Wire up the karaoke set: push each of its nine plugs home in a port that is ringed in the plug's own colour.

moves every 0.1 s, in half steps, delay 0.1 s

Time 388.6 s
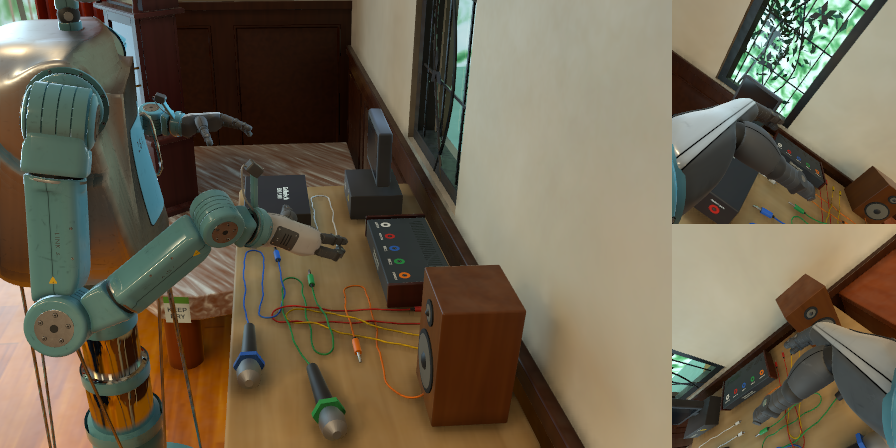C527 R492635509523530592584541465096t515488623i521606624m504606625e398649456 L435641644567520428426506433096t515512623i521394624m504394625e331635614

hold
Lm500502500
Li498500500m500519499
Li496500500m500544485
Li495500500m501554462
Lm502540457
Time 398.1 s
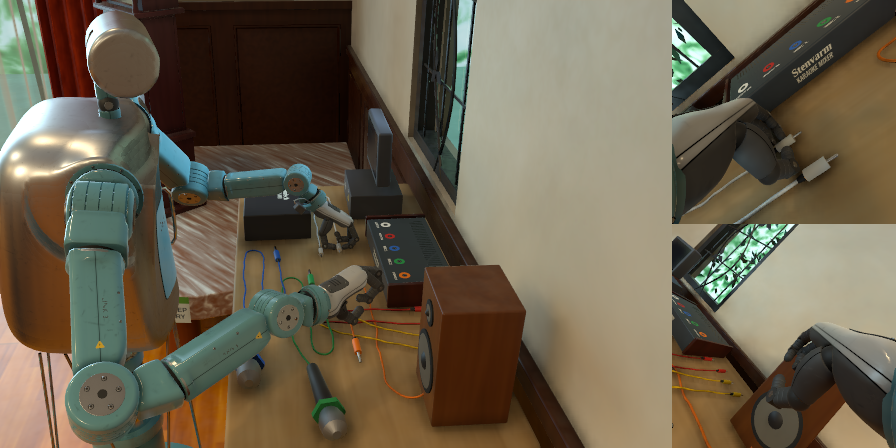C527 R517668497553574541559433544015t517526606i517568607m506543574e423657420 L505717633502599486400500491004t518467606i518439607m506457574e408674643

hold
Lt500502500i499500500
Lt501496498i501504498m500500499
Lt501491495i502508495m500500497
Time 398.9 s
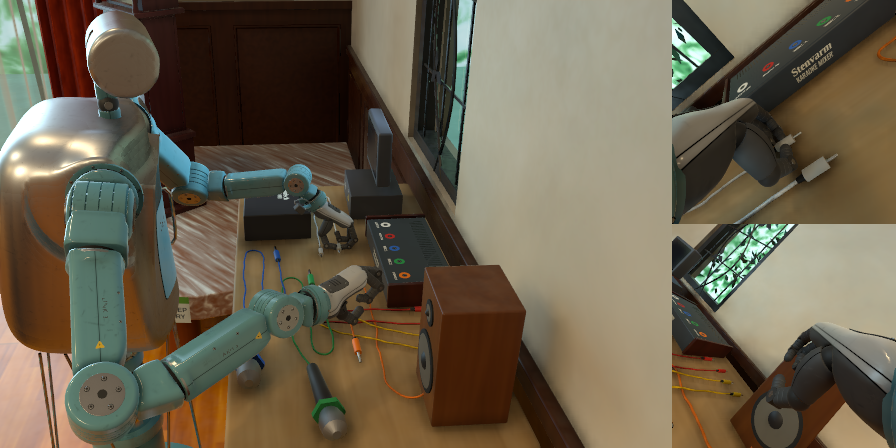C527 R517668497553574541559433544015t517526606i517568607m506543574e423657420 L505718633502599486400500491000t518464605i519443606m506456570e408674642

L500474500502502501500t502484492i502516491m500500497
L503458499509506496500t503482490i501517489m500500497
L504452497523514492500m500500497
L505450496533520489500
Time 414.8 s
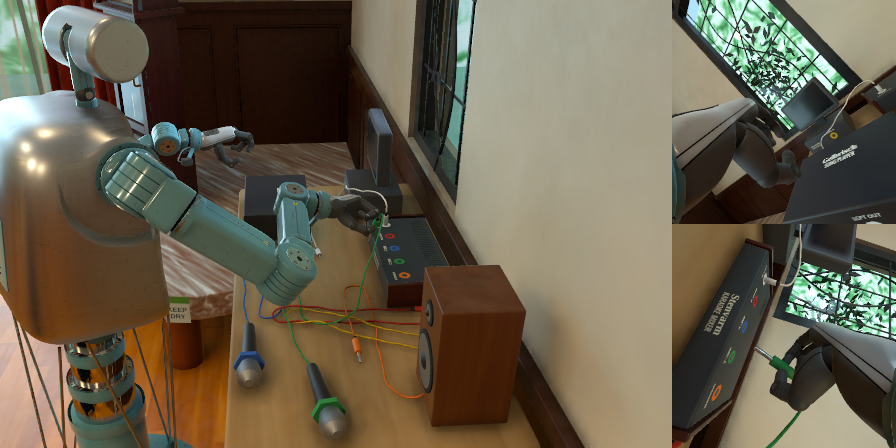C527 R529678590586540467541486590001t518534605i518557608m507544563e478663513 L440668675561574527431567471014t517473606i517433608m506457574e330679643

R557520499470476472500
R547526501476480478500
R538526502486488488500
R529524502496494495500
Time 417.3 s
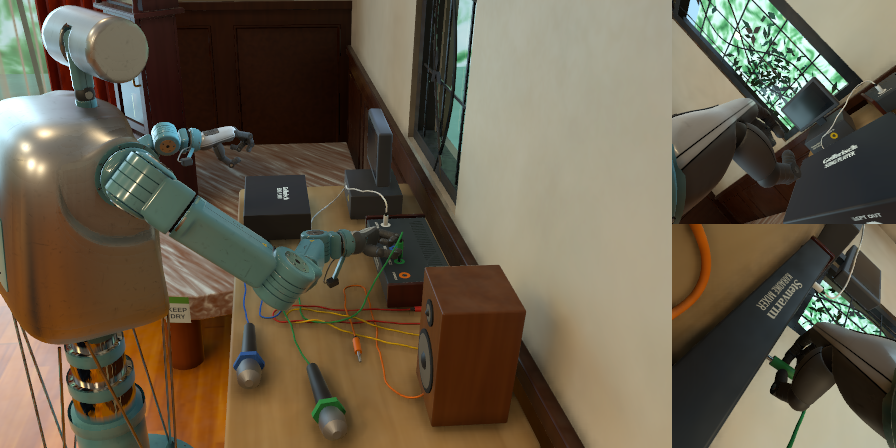C527 R543693591596512476524497597001t517535605i518557608m507544563e477664511 L440668675561574527431567471014t517473606i517433608m506457574e330679643

R499518497
R499520497e499500502
R499522497
R500522496
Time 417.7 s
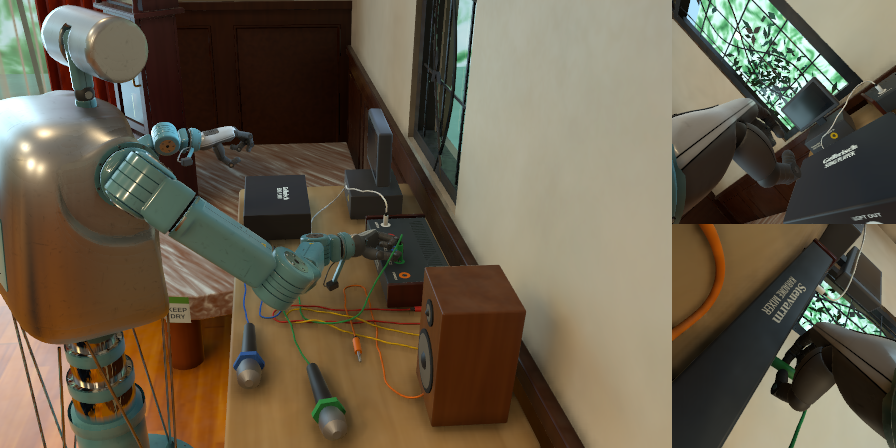C527 R543695591596512476524497597001t517535605i518557608m507544563e477664512 L440668675561574527431567471014t517473606i517433608m506457574e330679643

R498524495499500502500
R498524495
R498524495
R498526495
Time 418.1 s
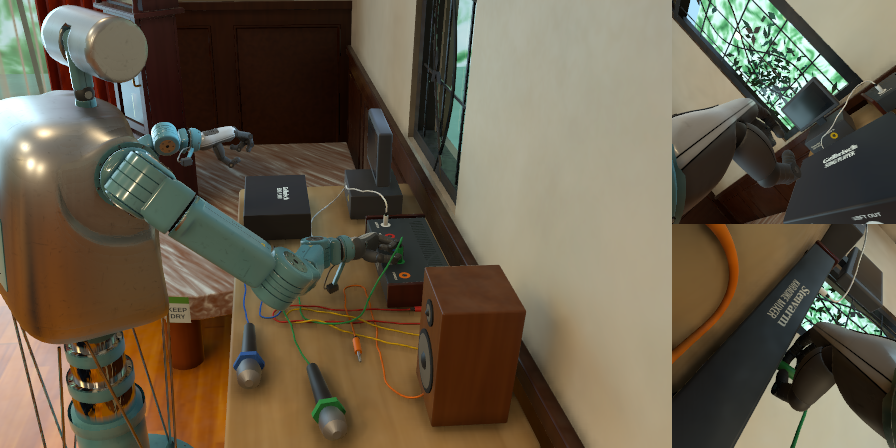C527 R543696591596512476524496597001t516535605i518558608m507544563e476665512 L440668675561574527432567471014t517473606i517433608m506457574e330679642

R498526495
R498526495
hold
hold
R499518497t502509496i502490495
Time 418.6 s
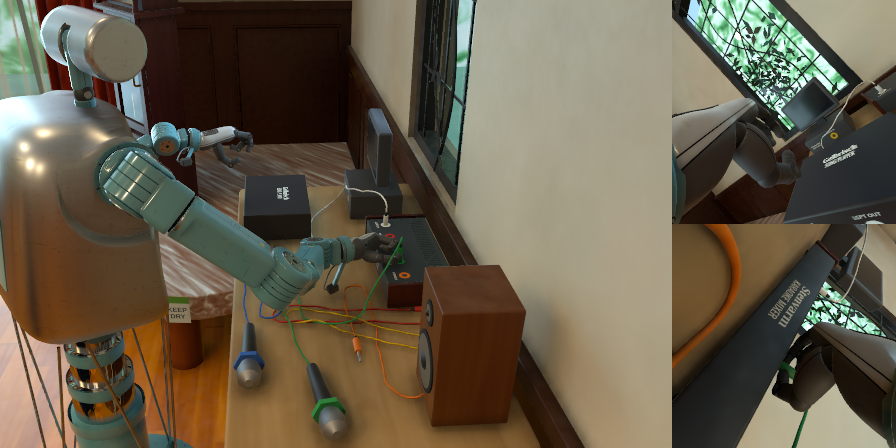C527 R543697591596512477524496597001t515535605i518558608m507544563e476665512 L440668675561574527432567471014t517473606i517433608m506457574e330679642

R500510500t501500500i500499500
R500504500t500499500i500501500
R502498501t501498500
R501496503t501498499i500501499
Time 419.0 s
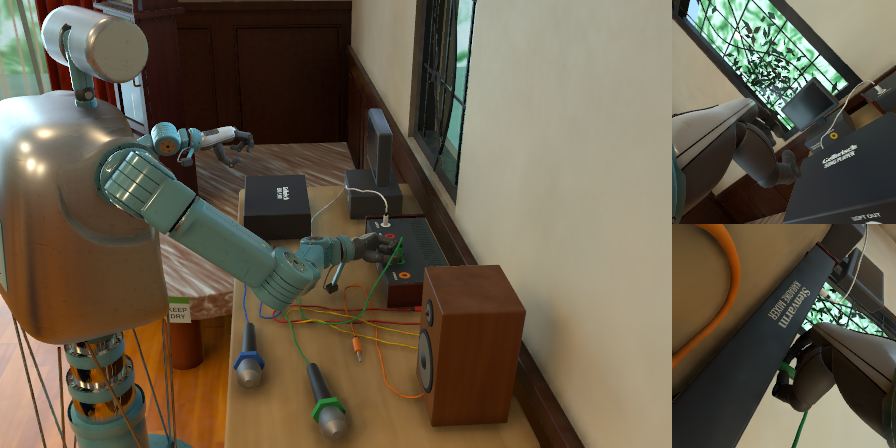C527 R543697591596513476524497597004t515533606i518560609m507544563e477665512 L440668675561574527431567471014t517473606i517433608m506457574e330679643

R498496504t501497500i500502499
R489494503t500492502i499508499m500499504
R477492506t501491502m500499507
R459488508t501496500i499504500m500499507
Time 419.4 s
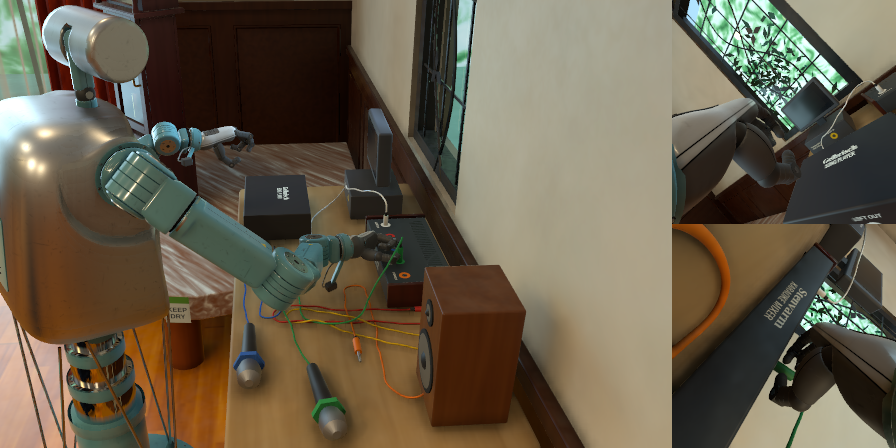C527 R542696591596513476524497597012t516527607i518565608m507544566e477665512 L440668675561574527431567471014t517473606i517433608m506457574e330679643

R445480513502502501500t501501499i500501500m500500506
R431464518506506506500
R425452521513510514500t501501500m500500503e493506517
R428442520523518524500e494504528
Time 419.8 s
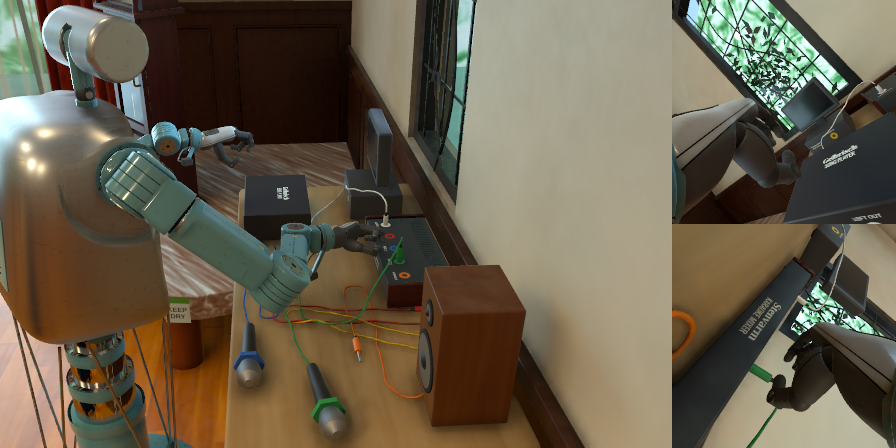C527 R528689595595519474528494596014t517526606i517567608m507543573e475667513 L440668675561574527431567471014t517473606i517433608m506457574e330679643

R435438519531524531500
R432448520534526534500
R427462522536526535500
R421478523537526533500
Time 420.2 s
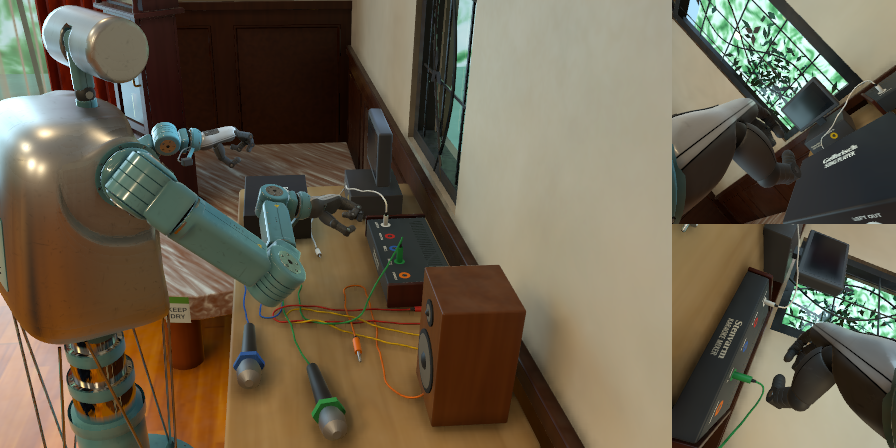C527 R515680598584543467544482588014t517526606i517567608m507543574e473668520 L440668675561574527431567471014t517473606i517433608m506457574e330679643

R420488525535526532500
R420498525534526534500
R420506525534526534500
R421512523534526534500e448516547
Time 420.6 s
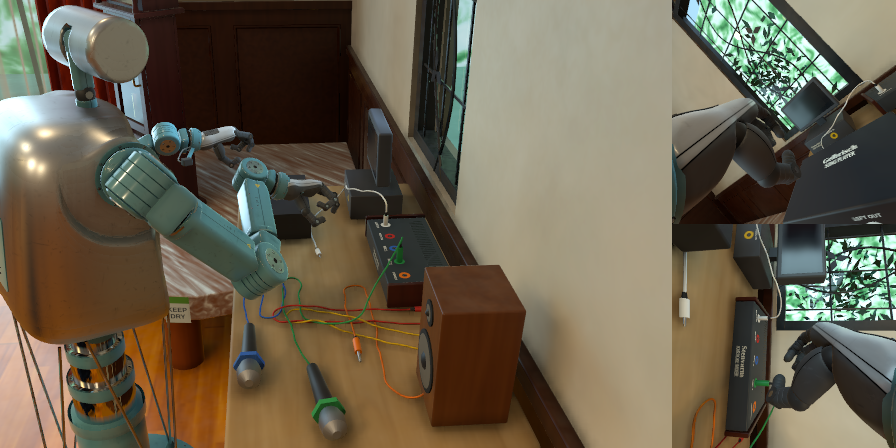C527 R495679604561573468567475570014t517526606i517567608m507543574e460674535 L440668675561574527431567471014t517473606i517433608m506457574e330679643

R424518523534526534500e448516538
R428524520534526534500
R430534519534526534500e449518518
R436544518536526535500e466514504
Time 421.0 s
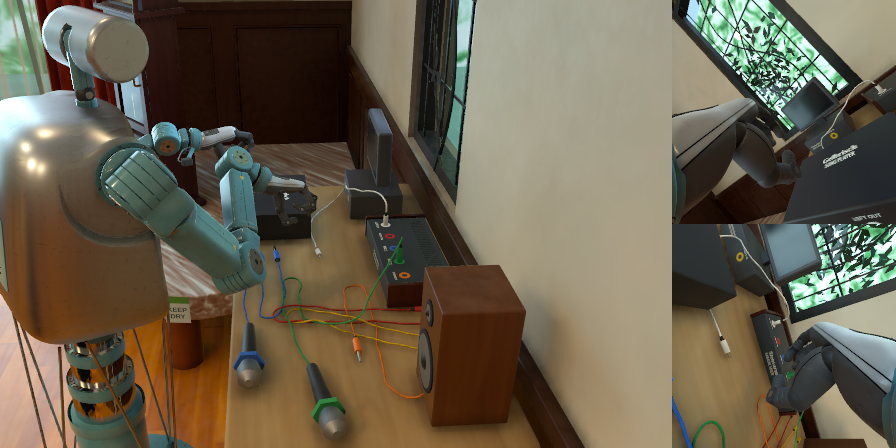C527 R479685609535592480584479550014t517526606i517567608m507543574e449677541 L440668675561574527431567471014t517473606i517433608m506457574e330679643

R444554515536526535500e480514491
R455566512537526533500e487516477
R466574509535524532500e481524467
R478572502531522531500e473528462
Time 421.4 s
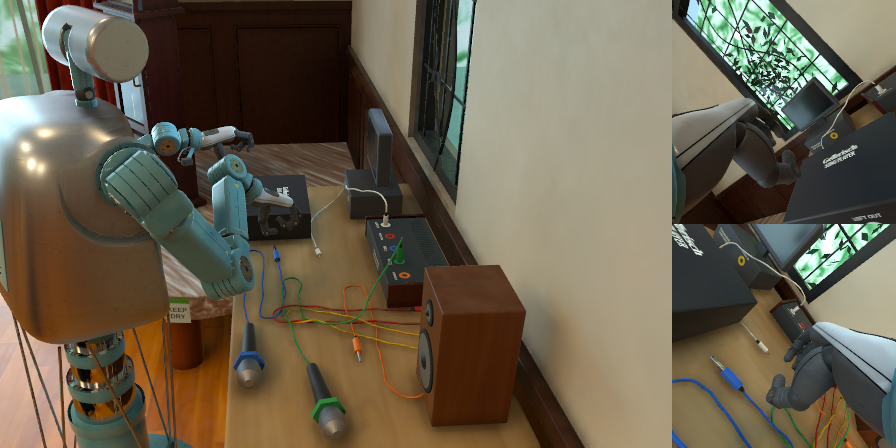C527 R469696612513599498594489531014t517526606i517567608m507543574e446679539 L440668675561574527431567471014t517473606i517433608m506457574e330679643

R488564501525518525500
R496552500517512516500
R498540499507506508500
R500522500
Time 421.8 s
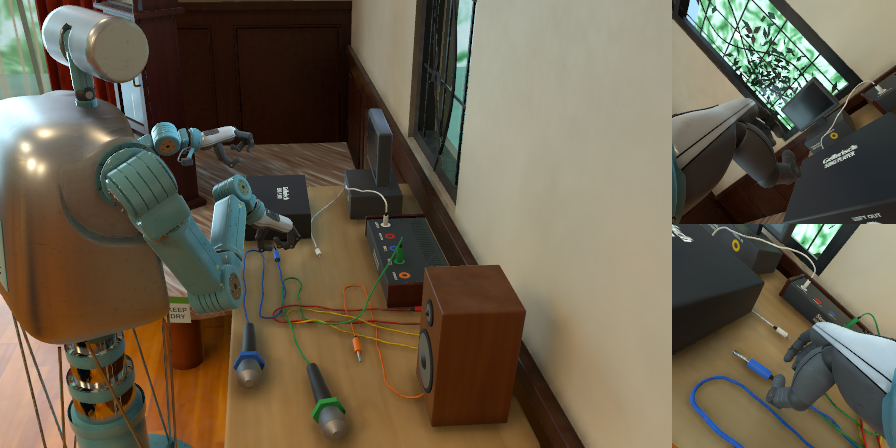C527 R466709613498599513598500519014t517526606i517567608m507543574e441684533 L440668675561574527431567471014t517473606i517433608m506457574e330679643

R500508500502500501500
hold
hold
hold
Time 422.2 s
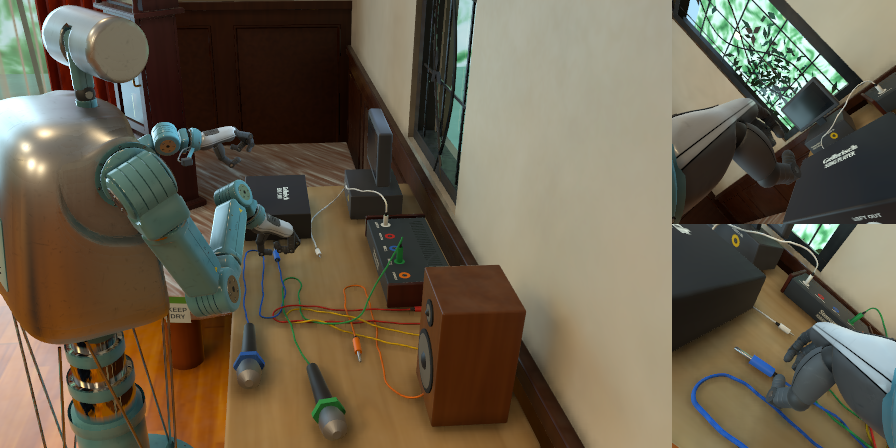C527 R466711613497599514598501519014t517526606i517567608m507543574e440685531 L440668675561574527431567471014t517473606i517433608m506457574e330679643

R497504510
R497508519499498497500
R496516525499496497500
R496522525e509492512
R495524518e517492507
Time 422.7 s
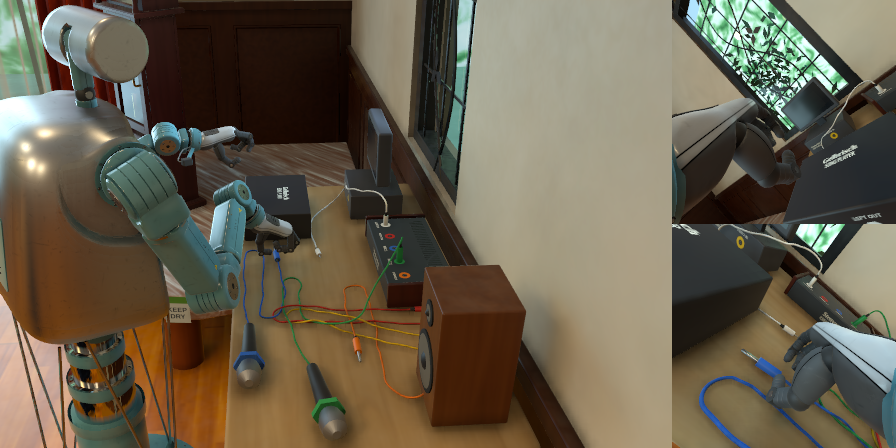C527 R465713617498599513598499521014t517526606i517567608m507543574e440684534 L440668675561574527431567471014t517473606i517433608m506457574e330679643

R499522511t500503500i500497500e515494501
R500518504t500505500i500495500
R500514500
Ri500495500
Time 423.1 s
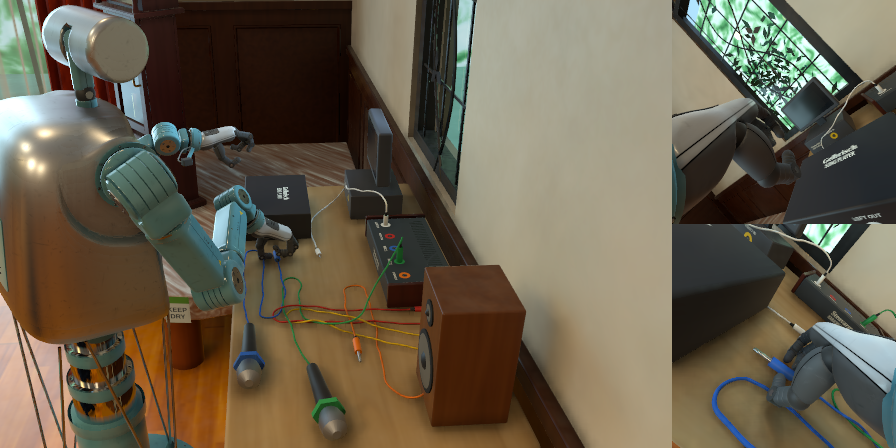C527 R465717619498599513598499521010t517528606i517565608m507543574e442683535 L440668675561574527431567471014t517473606i517433608m506457574e330679643

Rt500502500i500495500
Rt500502500i500495500
Rt500503500i500495500
Rt500501499i500497499
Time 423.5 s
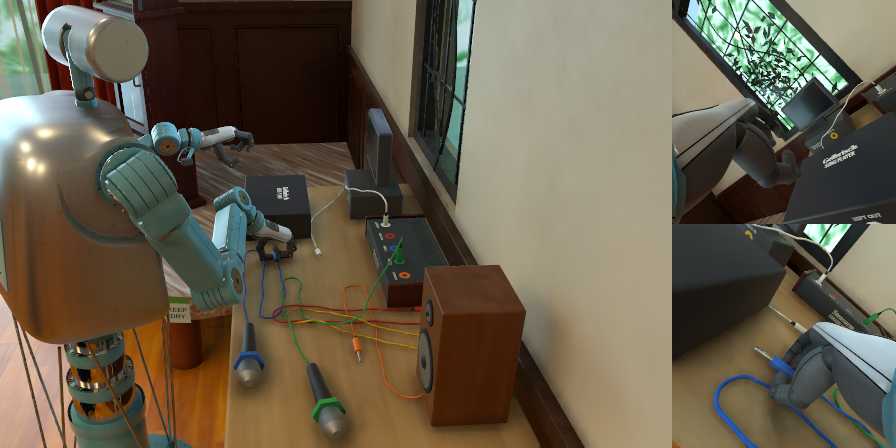C527 R464717619498599513598499521004t517531606i518559608m507543574e442683535 L440668675561574527431567471014t517473606i517433608m506457574e330679643

Rt501508496i502492495m500500498
R500504500t502514493i503487492m500500497
Rt502516492i503486491m500500497
Ri503486492m500500497
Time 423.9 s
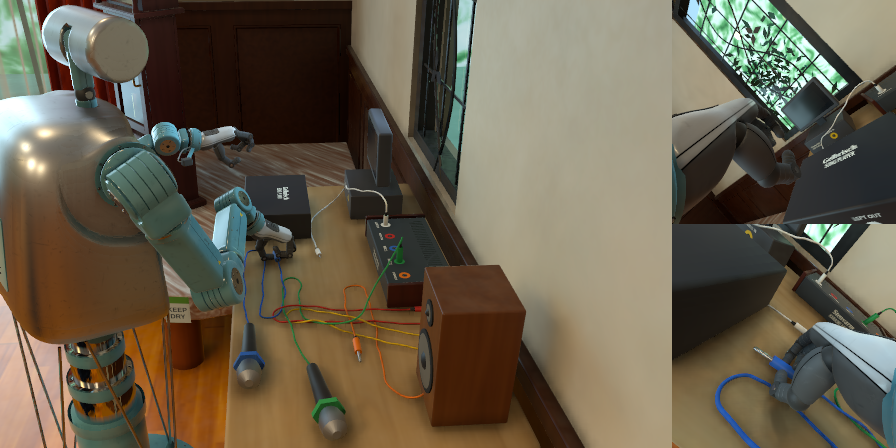C527 R465718619498599513598499521001t518534605i519557607m507543572e442683534 L440668675561574527431567471014t517473606i517433608m506457574e330679643

R500490500t502517491i503483490m500500497
R503470499t502518490i504482489m500500497
R509448500497496496500m500500497
R515436501488490489500m500500497
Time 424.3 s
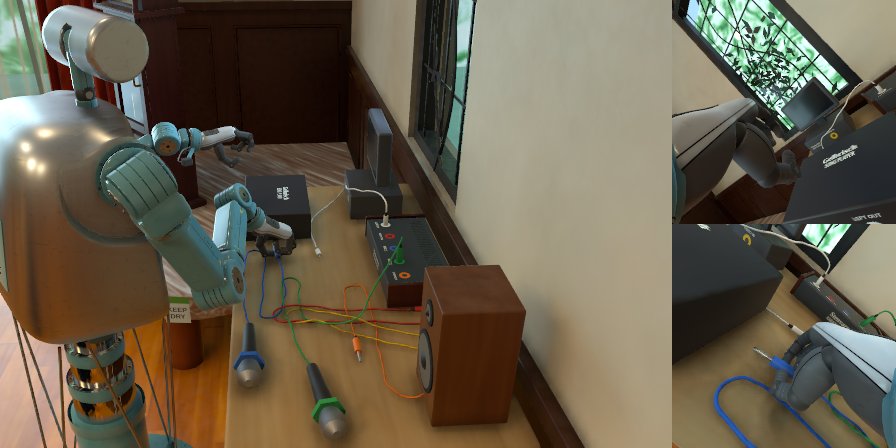C527 R465712619499599513598499522001t517534605i519557607m507543568e443682535 L440668675561574527431567471014t517473606i517433608m506457574e330679643

R525428500479484480500m500500497
R537426499472478471500
R549430497467476469500m500501498e557456529
R559440496463474467500
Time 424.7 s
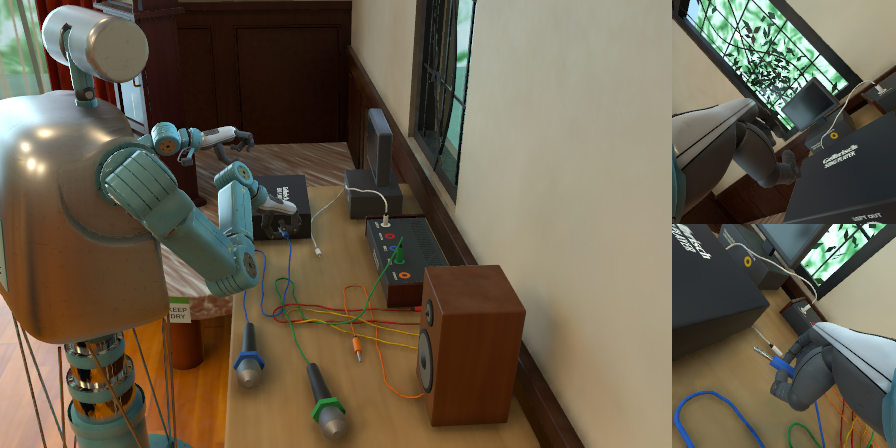C527 R472699618513599498593488534001t517535605i518557608m507543565e448678540 L440668675561574527431567471014t517473606i517433608m506457574e330679643

R567448493464474465500
R570454492464474465500m500501499
R573458492466474466500
R575462491465474468500
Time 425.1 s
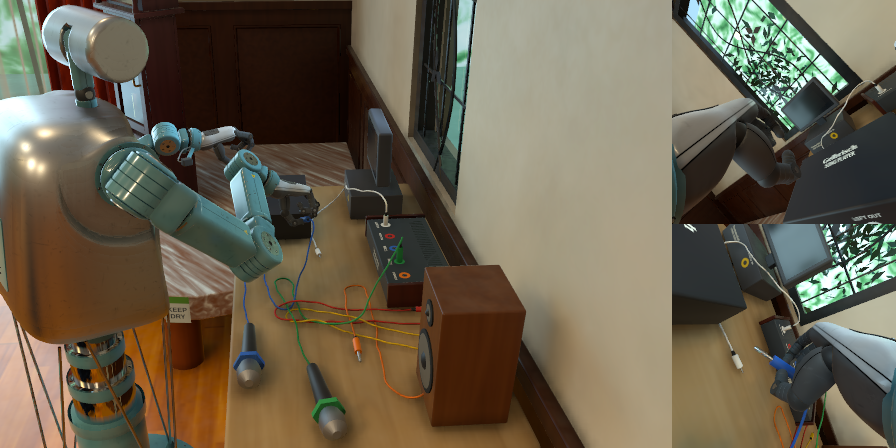C527 R489687615542588477579477558002t517535605i518557608m507545563e463667543 L440668675561574527431567471014t517473606i517433608m506457574e330679642

R576468489465474468500
R577472487466474466500
R580478486466474466500
R581482485466474466500e545466467
